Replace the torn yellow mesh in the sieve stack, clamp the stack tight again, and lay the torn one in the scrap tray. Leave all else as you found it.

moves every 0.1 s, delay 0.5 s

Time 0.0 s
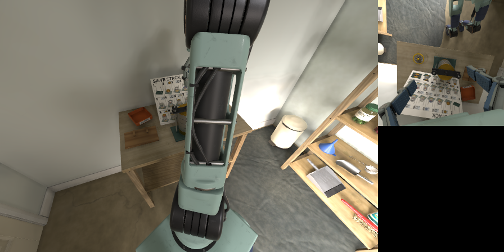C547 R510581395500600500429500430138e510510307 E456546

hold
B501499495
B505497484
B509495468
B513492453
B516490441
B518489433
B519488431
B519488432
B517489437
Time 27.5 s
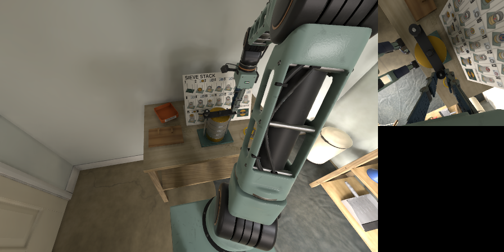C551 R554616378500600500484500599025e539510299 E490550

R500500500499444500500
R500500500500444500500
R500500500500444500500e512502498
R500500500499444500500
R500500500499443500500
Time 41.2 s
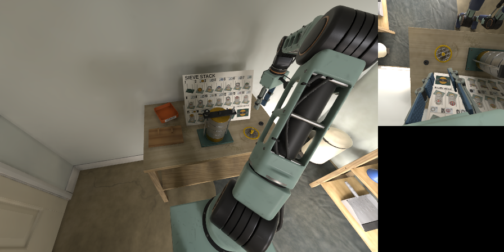C551 R589624392500600501410500457043e559523312 E490550

R453484487499524500500
R452486487499523501500
R451488487500523501500
R451492486500524500500
R450496486499524500500
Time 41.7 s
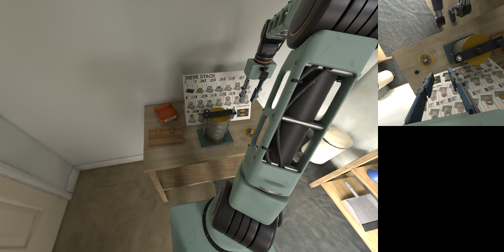C551 R562610384501600501400500505043e544512302 E490550

R452502487499523501500
R455510488500524501500
R467518491500521501500
R482524495500516501500
R493525498500511501500
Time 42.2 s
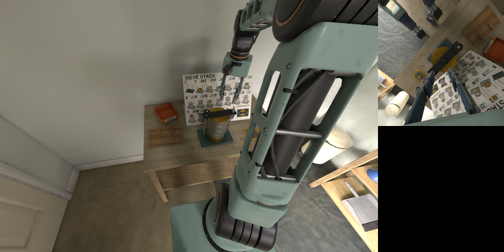C551 R538605377501600501410501544043e533507293 E490550

R498520499
R500512500500501500500
hold
hold
hold
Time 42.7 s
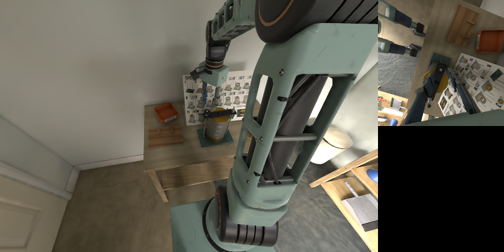C551 R520613372500600500432500573043e529507293 E490550

R500500498
R499500497500500500473
hold
hold
hold
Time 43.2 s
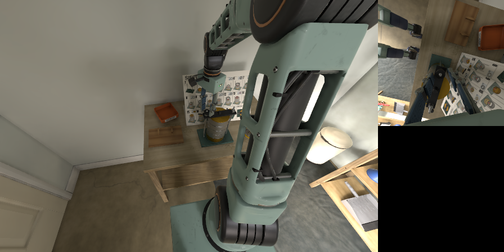C551 R520618372500600500434500575043e529508294 E490550

hold
hold
R501500500500496500500
R501500500500476500500
R501500500500454500500
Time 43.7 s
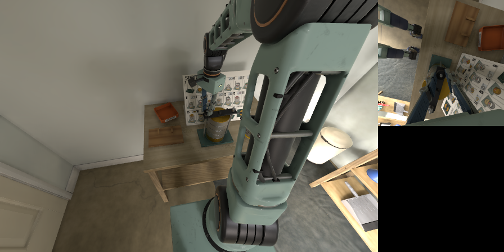C551 R520618371500600500434500575026e529507293 E490550

R500500500499444500500e509501501
R500500500499441500500
R500500500500441500500
R500500500500442500500
R500500500500442500500
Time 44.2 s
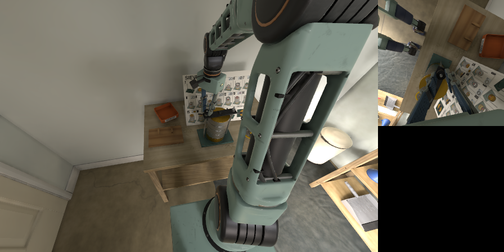C551 R520618371500600500412500548026e530507293 E490550

R499500500499443500500
R499500500499442500500
R499500500499441501500
R499500500499441501500
R499500500499442501500
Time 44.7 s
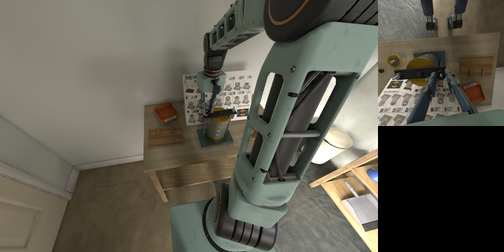C551 R520617371500600500417500444026e534508294 E490550

R499500500499442500500
R498500499499443500500e511502502
R498500499499441500500
R499500499499441500500
R499500499499443500500
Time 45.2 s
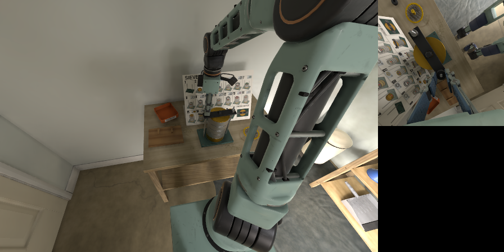C551 R520617371500600500512500401026e537508294 E490550

R499500499499446500500
R499500498499466500500
R499500498500488500500
hold
hold
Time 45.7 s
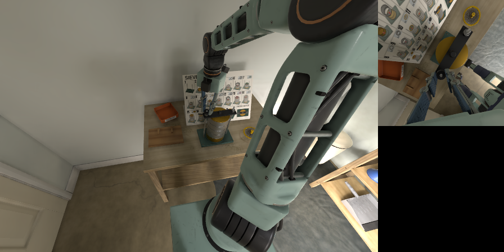C551 R520617371500600500593500464026e543509295 E490550

R499500498499500500517
hold
hold
R501500500500501500500
R501500501500505500500
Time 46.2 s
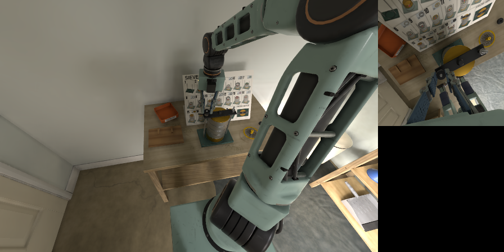C551 R520617371500600501600500494026e544510295 E490550

R500500500500524500500
R500500500500544500500
R500500500500554500500
R500500500500556500500
R500500500500556500500
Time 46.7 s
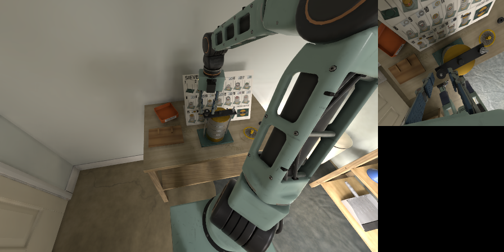C551 R520617371500600500600500492043e544510296 E490550

R500500500500556499500
R500500500500556499500
R500500500500556500500
R500500500500556500500
R500500501500556500500
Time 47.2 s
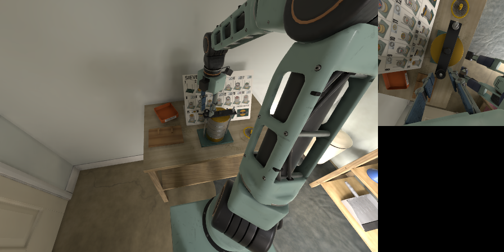C551 R520617371500600500541500409043e539508295 E490550

R500500501500556499500
R501500500500557499500
R500500500500557500500
R500500500500557500500
R500500500500556500500e498500499
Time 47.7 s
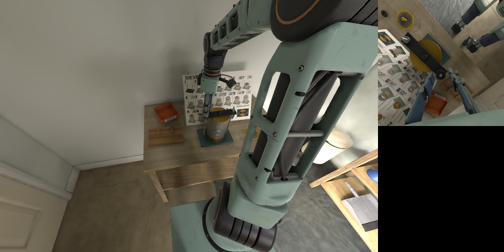C551 R520617371500600500450500413043e535508294 E490550

R500500500500557500500
R501500500500555499500
R500500500500555499500
R500500500501556500500
R500500500501557500500
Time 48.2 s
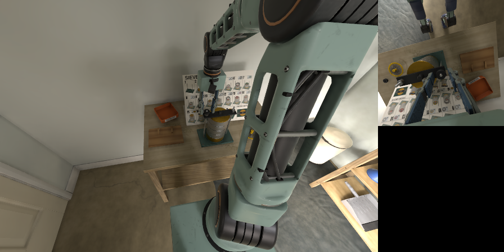C551 R520617371500600500400500502043e532508294 E490550

R500500500500557500500
R500500500500556500500
R500500500500555500500
R500500500500556500500
R500500500500557499500
